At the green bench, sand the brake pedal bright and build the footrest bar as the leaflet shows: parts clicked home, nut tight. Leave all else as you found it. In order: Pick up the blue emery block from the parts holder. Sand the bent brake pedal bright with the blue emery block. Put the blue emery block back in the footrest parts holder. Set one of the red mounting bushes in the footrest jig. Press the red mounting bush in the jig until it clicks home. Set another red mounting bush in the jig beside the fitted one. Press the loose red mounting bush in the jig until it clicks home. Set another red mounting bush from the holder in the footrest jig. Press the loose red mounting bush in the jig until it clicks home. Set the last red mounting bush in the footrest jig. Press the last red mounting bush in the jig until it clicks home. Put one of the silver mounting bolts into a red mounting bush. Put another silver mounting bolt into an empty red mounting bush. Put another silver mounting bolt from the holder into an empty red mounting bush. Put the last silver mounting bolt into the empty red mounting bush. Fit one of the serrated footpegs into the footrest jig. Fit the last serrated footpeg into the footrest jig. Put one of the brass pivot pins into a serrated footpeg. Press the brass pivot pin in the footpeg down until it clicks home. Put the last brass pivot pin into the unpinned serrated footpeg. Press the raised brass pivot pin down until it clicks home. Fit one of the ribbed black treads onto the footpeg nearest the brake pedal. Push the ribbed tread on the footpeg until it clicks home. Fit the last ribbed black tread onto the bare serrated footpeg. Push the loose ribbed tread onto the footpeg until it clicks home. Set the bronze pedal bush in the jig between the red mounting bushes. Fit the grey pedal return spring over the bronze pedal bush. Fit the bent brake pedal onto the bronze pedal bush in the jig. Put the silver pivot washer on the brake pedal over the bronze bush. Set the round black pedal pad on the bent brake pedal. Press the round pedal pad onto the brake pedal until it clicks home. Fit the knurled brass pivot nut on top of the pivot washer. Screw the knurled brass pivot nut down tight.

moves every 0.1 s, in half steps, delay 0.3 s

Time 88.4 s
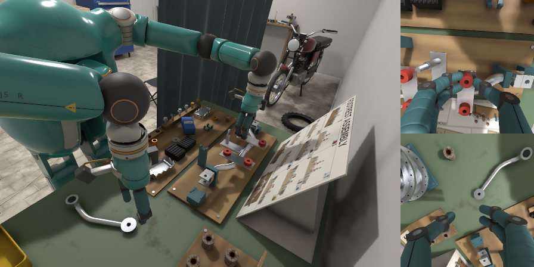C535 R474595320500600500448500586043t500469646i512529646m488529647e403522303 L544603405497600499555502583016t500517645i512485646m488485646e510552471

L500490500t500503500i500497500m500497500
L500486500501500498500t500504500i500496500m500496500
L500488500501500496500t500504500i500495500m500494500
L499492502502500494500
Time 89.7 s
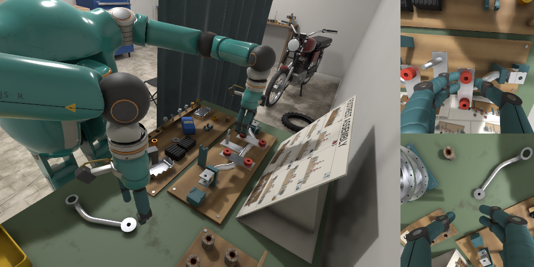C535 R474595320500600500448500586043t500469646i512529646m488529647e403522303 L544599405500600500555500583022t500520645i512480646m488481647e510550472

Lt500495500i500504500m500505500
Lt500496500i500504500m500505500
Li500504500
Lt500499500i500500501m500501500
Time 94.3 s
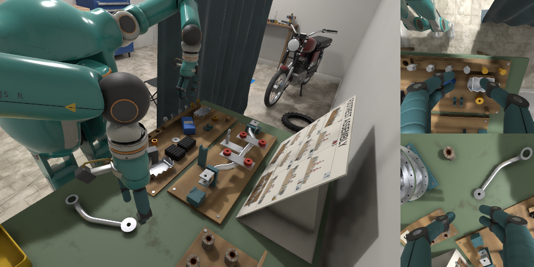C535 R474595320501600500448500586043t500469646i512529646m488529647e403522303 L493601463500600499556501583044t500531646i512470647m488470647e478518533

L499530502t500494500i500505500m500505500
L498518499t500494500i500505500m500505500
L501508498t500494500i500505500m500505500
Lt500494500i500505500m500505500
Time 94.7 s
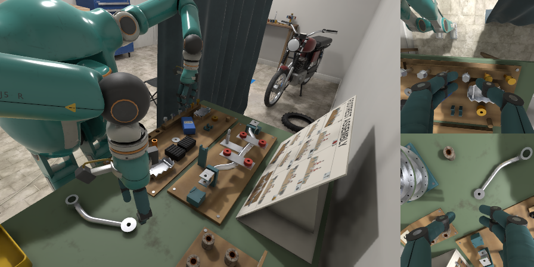C535 R474595320500600500448500586043t500469646i512529646m488529647e403522303 L492610464496600494555507583028t500522646i512477647m488477646e479520533

Lt500494500i500505500m500505500
Lt500494500i500505500m500505500
Lt500494500i500505500m500505500
Lt500499500i500501500m500505500
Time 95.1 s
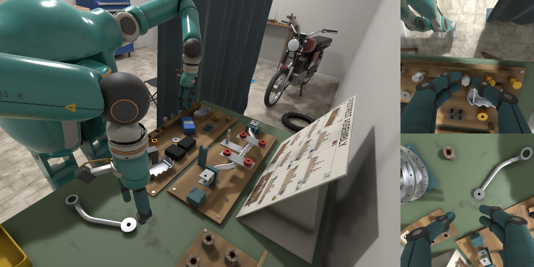C535 R474595320500600500448500586043t500469646i512529646m488529647e403522303 L493612463496600494555507583015t500515646i512483647m488483647e480522533

Lm500505500
Lt500495498i500504499m500501499
Lt500491497i500506498m500502499
L499500502
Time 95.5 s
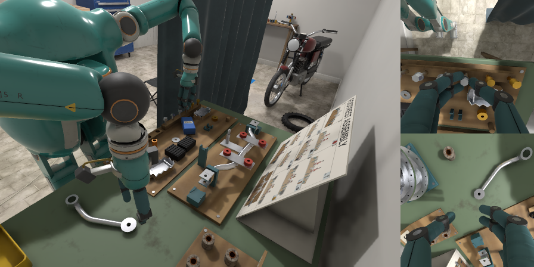C535 R474595320500600500448500586043t500469646i512529646m488529647e403522303 L493612463496600494555507583008t500512646i512485647m488488647e480521533

L500490500i500506498
L498478499t500495498m500503499
L498464499t500495498m500504498
L503456495
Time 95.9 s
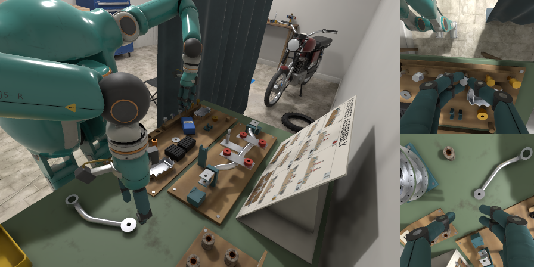C535 R474595320500600500448500586043t500469646i512529646m488529647e403522303 L492612464496600494555507583004t500508645i512486647m488488647e479521533

L520460479t500494497i500506498
L542470458t500493497i500507498m500504499
L559478441499498502500
L568480431e571590453
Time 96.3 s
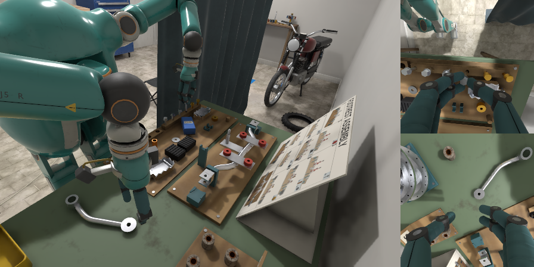C535 R474595320500600500448500586043t500469646i512529646m488529647e403522303 L493605463496600494556507583002t500507645i512487647m488489646e477516533

L572480426t500493497i500507497m500505498
L574480425t500492497i500508497m500506498
L572484424
L572482426
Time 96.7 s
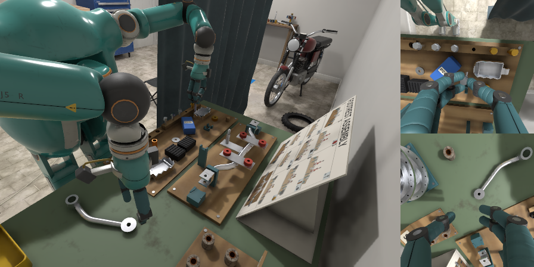C535 R475595320501600500448500586043t500469646i512529646m488529647e403522304 L507598449496600494555507583002t500507645i512487647m488489646e493536523

L574482427
L574480427
L574480427
L574482427
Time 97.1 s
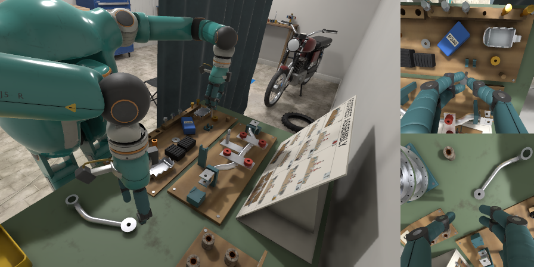C535 R474595320500600500448500586043t500469646i512529646m488529647e403522304 L521595435496600495555507583001t500507645i512487647m488489646e502545509

L574482425
L574480427
L573480429
L570482432
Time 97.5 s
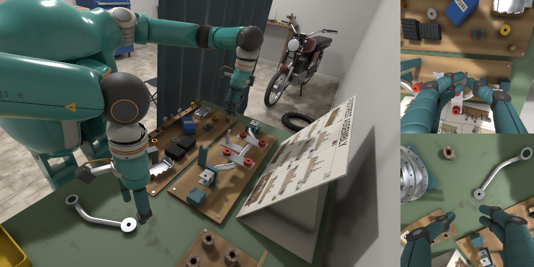C535 R474595320500600500448500586043t500469646i512529646m488529647e403522304 L537590418495600495555507583001t500507645i512487647m488489646e509547488

L562484440
L548488453
L527494476
hold
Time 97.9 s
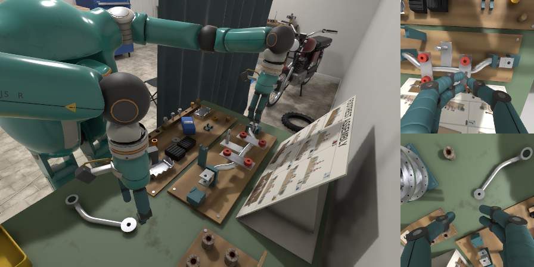C535 R474595320500600500448500586043t500469646i512529646m488529647e403522304 L554586400495600495555507583001t500507645i512487647m488489646e509541457

hold
hold
hold
hold
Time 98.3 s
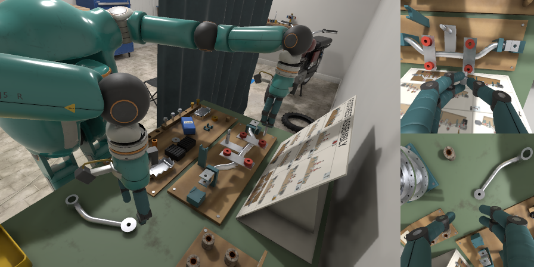C535 R474595320500600500448500586043t500469646i512529646m488529647e403522304 L558584395496600495555507583001t500507645i512487647m488489646e508539449

hold
L502500501
hold
hold
